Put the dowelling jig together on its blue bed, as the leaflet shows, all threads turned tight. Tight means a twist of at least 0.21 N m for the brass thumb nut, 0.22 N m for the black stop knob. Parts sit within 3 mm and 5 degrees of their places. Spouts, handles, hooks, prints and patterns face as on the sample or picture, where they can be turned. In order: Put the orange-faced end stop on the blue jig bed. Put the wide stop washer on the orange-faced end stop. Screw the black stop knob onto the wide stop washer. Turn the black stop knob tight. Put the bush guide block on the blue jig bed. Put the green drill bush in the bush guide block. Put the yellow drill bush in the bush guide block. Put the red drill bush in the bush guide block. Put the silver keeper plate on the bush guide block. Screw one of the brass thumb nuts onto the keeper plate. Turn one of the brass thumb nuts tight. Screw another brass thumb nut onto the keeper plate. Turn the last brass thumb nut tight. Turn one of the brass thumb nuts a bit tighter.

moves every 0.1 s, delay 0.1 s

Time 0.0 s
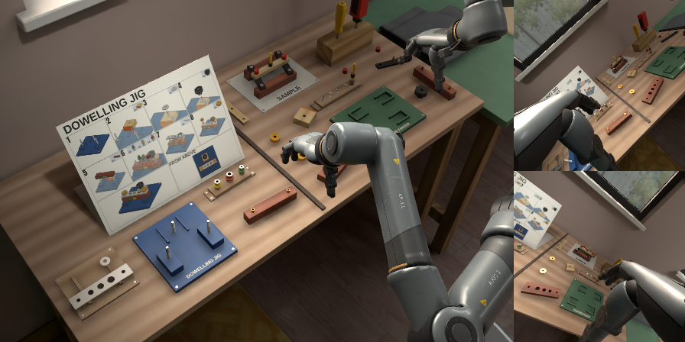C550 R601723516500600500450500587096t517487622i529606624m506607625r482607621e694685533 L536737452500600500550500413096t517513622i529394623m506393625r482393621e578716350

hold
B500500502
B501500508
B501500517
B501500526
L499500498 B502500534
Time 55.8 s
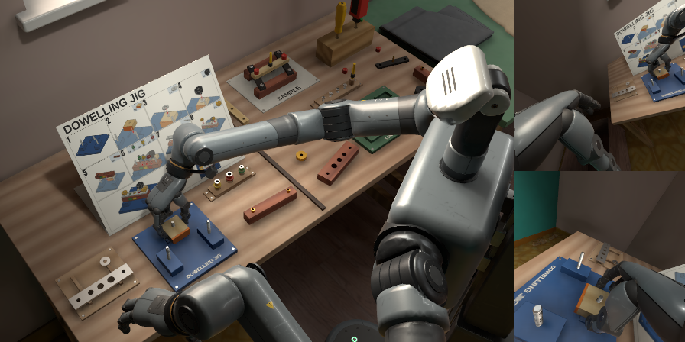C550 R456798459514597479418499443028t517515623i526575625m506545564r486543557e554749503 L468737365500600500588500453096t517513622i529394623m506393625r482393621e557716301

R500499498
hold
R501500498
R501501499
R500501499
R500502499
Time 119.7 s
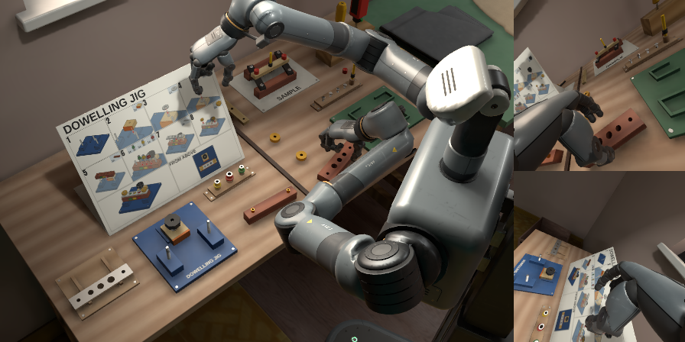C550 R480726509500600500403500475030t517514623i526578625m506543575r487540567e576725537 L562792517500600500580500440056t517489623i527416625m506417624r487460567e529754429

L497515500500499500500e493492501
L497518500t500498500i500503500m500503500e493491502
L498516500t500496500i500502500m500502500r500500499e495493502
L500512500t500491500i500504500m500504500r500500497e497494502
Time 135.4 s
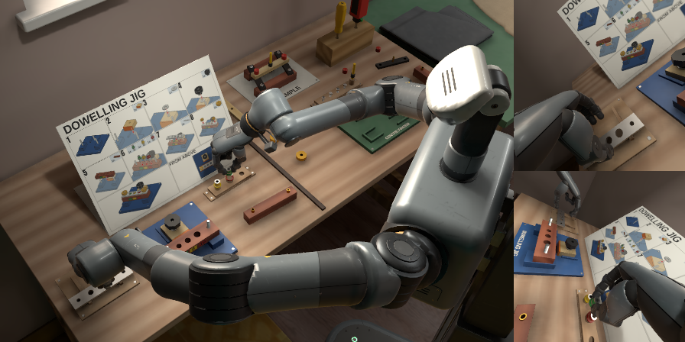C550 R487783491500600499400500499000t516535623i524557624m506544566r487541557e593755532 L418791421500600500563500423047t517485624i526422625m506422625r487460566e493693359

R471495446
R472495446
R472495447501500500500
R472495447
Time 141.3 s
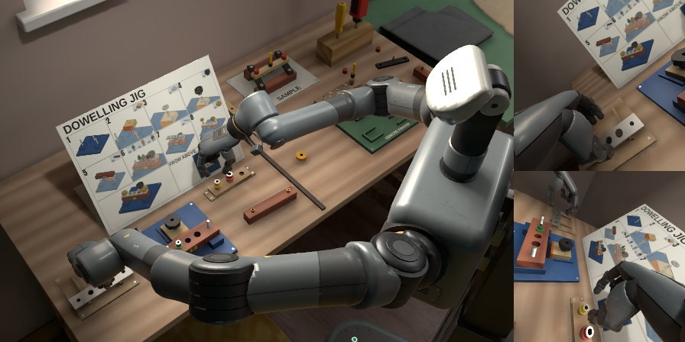C550 R481786494500600500400500499016t517524624i526569625m506544575r487540567e586754530 L418791421500600500563500423047t517485624i526422625m506422625r487460566e492693359

hold
hold
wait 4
R500505499
R500510499
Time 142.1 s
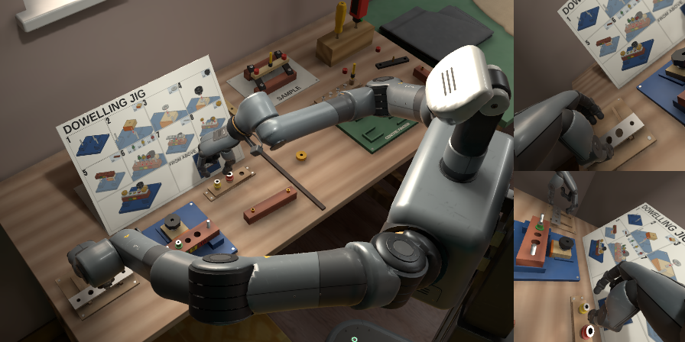C550 R481786495500600500400500499016t517524624i526569625m506544575r487540567e587755530 L418791421500600500563500423047t517485624i526422625m506422625r487460566e493693359

R500516500
R500518500t500503500i500498500
R500517500t501504499
R500512500t501508498i500494498m500500497r500501498
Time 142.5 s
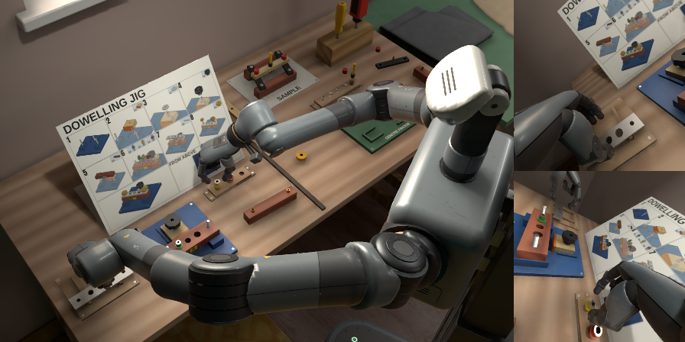C550 R481793494500600500400500499014t517525624i525568625m506544575r487540567e588757529 L418791421500600500563500423047t517485624i526422625m506422625r487460566e493693359

R500507500t500504500i500496500m500500501r500501500
Rm500500501r500500501
Rt500501501i500499501
Rt500503500i500496500
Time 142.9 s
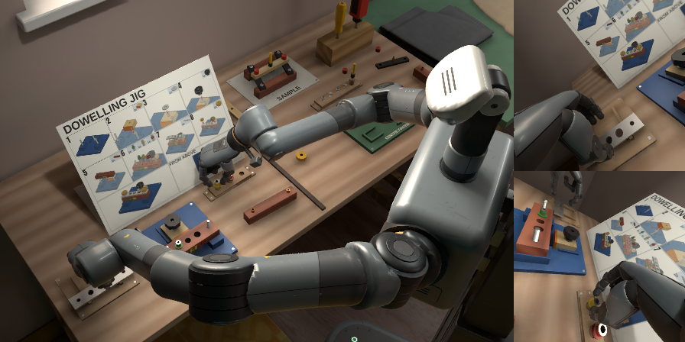C550 R481796494500600500400500499007t517530623i525564625m506544575r487540567e588758528 L418791421500600500563500423047t517485624i526422625m506422625r487460566e493693359

Rt500504500i500496500
Rt500504500i500495500
Rt500504500i500496500
Rt500501499i500498499
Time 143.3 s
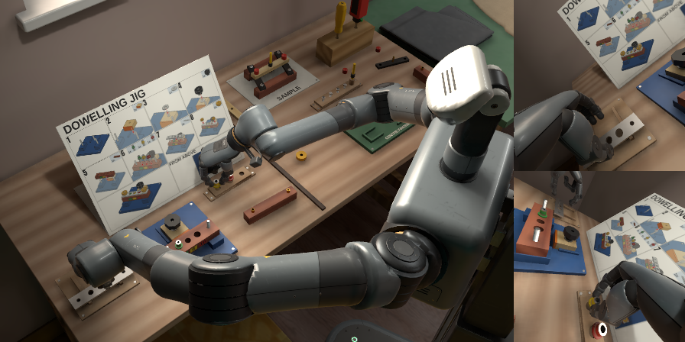C550 R481796494500600500400500499002t517533624i525560625m506544575r487540567e588758528 L418791421500600500563500423047t517485624i526422625m506422625r487460566e492693359

Rt501505498i500495498m500500498r500500498
Rt501509497i499491497m500500497r500500497
R500499500t501510497i499491497m500500497r500500497
R500494500m500500497r500500497
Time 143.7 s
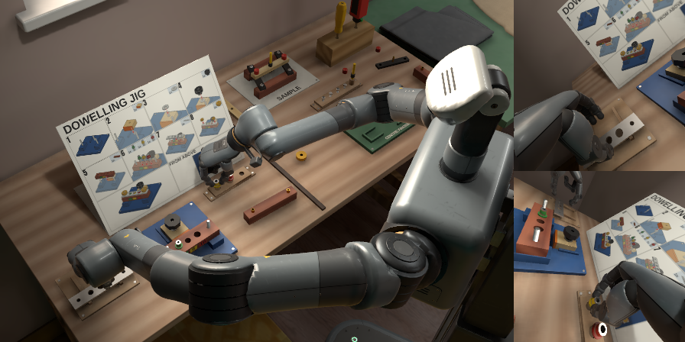C550 R481796494500600500400500499001t516534623i525559625m506544573r487540565e588758528 L418791421500600500563500423047t517485624i526422625m506422625r487460566e493693359

R500486499i499491497m500500497r500500497
R499476495m500500497r500500497
R497469489499499500500t503506499i500494498m500500497r500500497
R492474475500497500500t503504500i500497499m500500497r500500497
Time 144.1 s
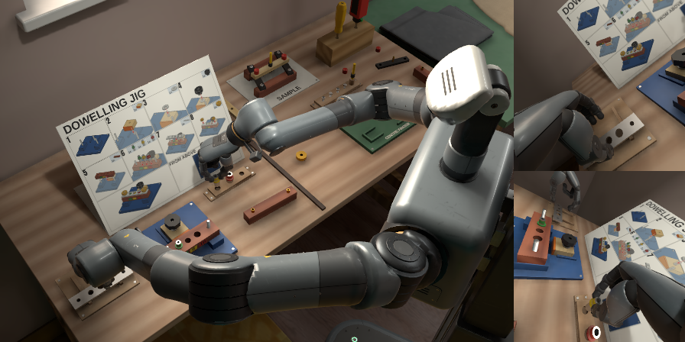C550 R480788493500600500400500499000t516535623i525558625m506544569r487540561e587756529 L418791421500600500563500423047t517485624i526422625m506422625r487460566e493693359

R487484460500495500500r500501498
R484491449500494500500r500501500e467496482
R482493443500494500500t501504499
R481493441500494500500
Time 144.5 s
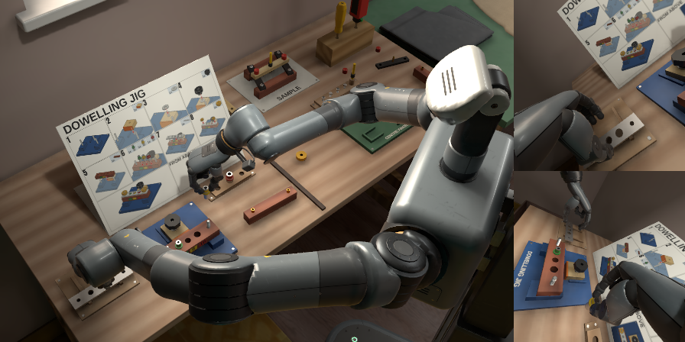C550 R475782475500600500400500492001t517534624i525559625m506544566r487541559e576754524 L418791421500600500563500423047t517485624i526422625m506422625r487460566e492693359

R482493442500494500500t501505498i500495498m500500501
R485494450500495500500t501506498i500494498
R488496461500496501500t501507498m500500499r500501499
R493500476500497501500t501508498i499493498m500501498r500501498
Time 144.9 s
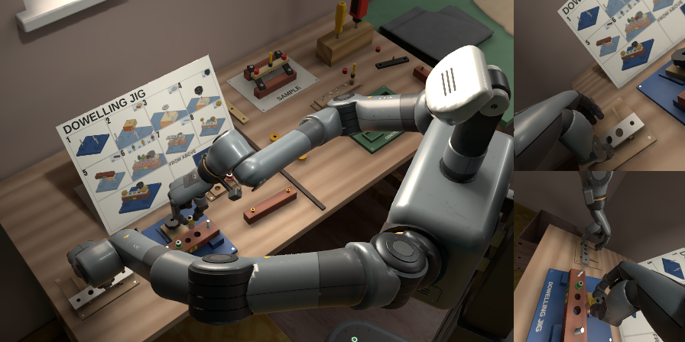C550 R467779451501600500401501484001t517534623i525559625m506544567r487541559e561752511 L418791421500600500563500423047t517485624i526422625m506422625r487460566e493693359

R497505489i499492497m500500497
R499505496m500500498r500501498
Rt502505499i500495499r500500499
Rt502504499i500496499m500500501r500500501
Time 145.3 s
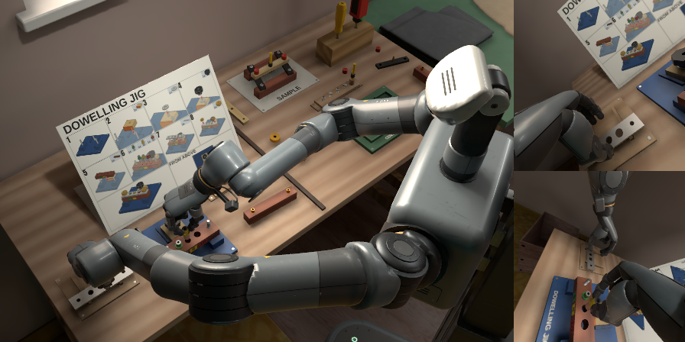C550 R466780447500600500402500482000t516534623i525558624m506544564r486543557e558752506 L418791421500600500563500423047t517485624i526422625m506422625r487460566e493693359

Rm500500502r500499502
Rm500500503r500499502
hold
hold
hold
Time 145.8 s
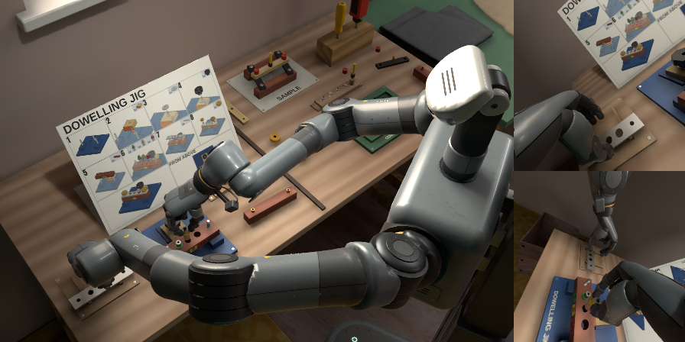C550 R466780447500600500402500482001t517534624i525559625m506544567r487542559e558752506 L418791421500600500563500423047t517485624i526422625m506422625r487460566e492693359

R501502500
R501504500
R501505500
R500505500
R500505500
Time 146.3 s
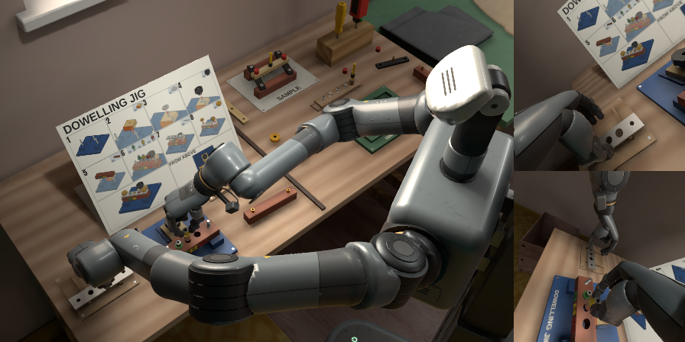C550 R466782447500600500402500482001t517534624i525559625m506544567r487542559e559753507 L418791421500600500563500423047t517485624i526422625m506422625r487460566e493693359

R500504500
R501504500
R501505500
R501505500
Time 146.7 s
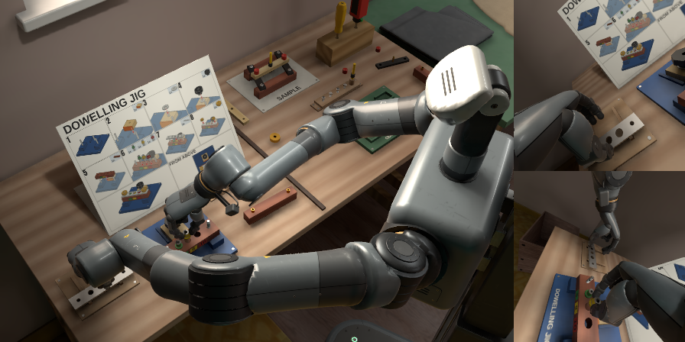C550 R466784446500600500402500482001t517534624i525559625m506544567r487542559e559754506 L418791421500600500563500423047t517485624i526422625m506422625r487460566e493693359

R501505500
R500505500
R500505500
R501505500t502506499r500500501
